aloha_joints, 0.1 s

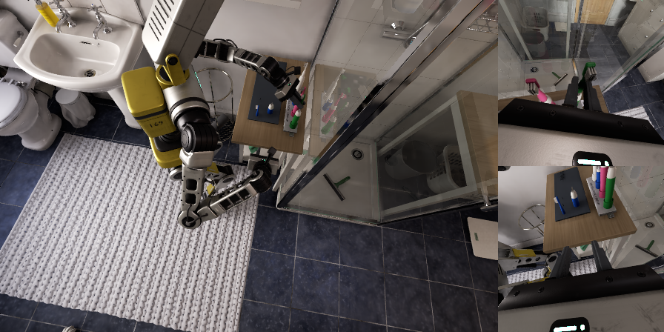R joints -31 31 38 139 -88 81 -47, 288 -247 136, 44 69 -58, 84 -54 0, 39. L joints 54 13 -59 99 -141 59 19, 512 -112 184, 52 -66 -54, -79 -62 0, 11. Torso joints 381. Base. Camera 42 -573 973, 18 32 -93, 93 -37 5
[0.951, 0.222, -1.029, 1.734, -2.466, 1.026, 0.334, 0.10, -0.546, 0.543, 0.669, 2.421, -1.544, 1.420, -0.827, 0.35, 0.381, 0.000, 0.000, 0.000]

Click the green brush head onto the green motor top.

[0.953, 0.210, -1.032, 1.716, -2.472, 1.017, 0.331, 0.00, -0.546, 0.543, 0.669, 2.421, -1.543, 1.420, -0.828, 0.35, 0.381, 0.000, 0.000, 0.000]
